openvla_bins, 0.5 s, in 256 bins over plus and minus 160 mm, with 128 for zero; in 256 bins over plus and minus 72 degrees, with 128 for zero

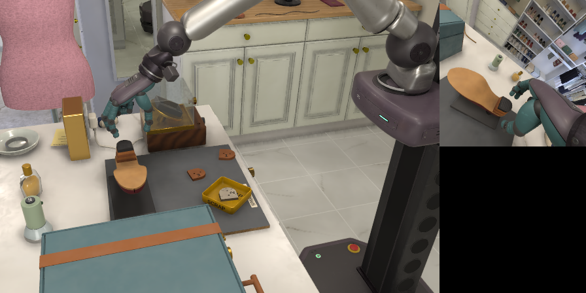R -210 -42 1073, -2 84 54, -96 13 -24, 58, tips 15 10 124, 24 83 125, 7 83 125, -10 40 66, -22 40 58. Camera 734, 2 -84 -54

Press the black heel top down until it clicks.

143 117 124 128 128 128 151 128 129 128 128 128 128 128 128 128 128 128 128 129 128 129
